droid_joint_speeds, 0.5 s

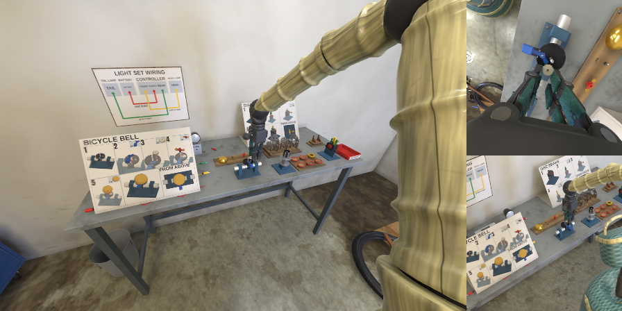R joints 145 17 13 98 -27 -52 97, 769 -253 114, 0 0 -100, 98 20 0, 17. Torso joints 513. Camera 138 -17 542, 82 -16 -55, -19 -98 0

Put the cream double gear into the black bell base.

[-0.01, -0.01, 0.00, 0.01, 0.00, 0.02, 0.00, 1.00, 0.000]
